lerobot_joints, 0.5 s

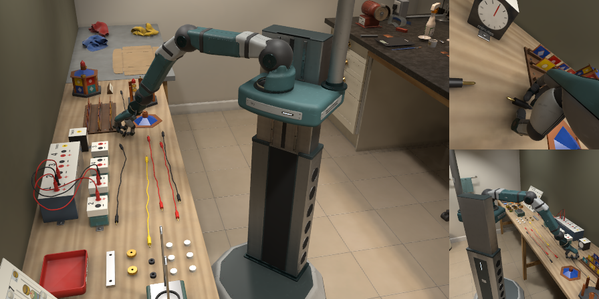R joints 84 82 65 -4 -6, 140 -676 -1, -7 -1 -100, 19 -98 0, 9, tips 17 30 106, 18 65 108, 6 44 74. Torso joints 828. Base. Camera 1353 645 947, -72 -47 -50, -55 83 1
{"j1.pos": 84.2, "j2.pos": 81.7, "j3.pos": 65.0, "j4.pos": -3.9, "j5.pos": -6.4, "grip.pos": 10, "thumb_x.pos": 17.3, "thumb_y.pos": 29.7, "thumb_z.pos": 106.4, "index_x.pos": 17.7, "index_y.pos": 64.7, "index_z.pos": 107.5, "middle_x.pos": 6.1, "middle_y.pos": 43.6, "middle_z.pos": 74.5, "t1.pos": 828.4, "forward.pos": 0.0, "left.pos": 0.0, "turn_left.pos": 0.0}

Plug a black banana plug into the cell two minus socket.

{"j1.pos": 84.1, "j2.pos": 82.9, "j3.pos": 63.9, "j4.pos": -4.0, "j5.pos": -6.4, "grip.pos": 3, "thumb_x.pos": 17.2, "thumb_y.pos": 34.8, "thumb_z.pos": 106.1, "index_x.pos": 17.8, "index_y.pos": 60.4, "index_z.pos": 107.9, "middle_x.pos": 6.0, "middle_y.pos": 43.6, "middle_z.pos": 74.6, "t1.pos": 828.2, "forward.pos": 0.1, "left.pos": 0.0, "turn_left.pos": 0.0}
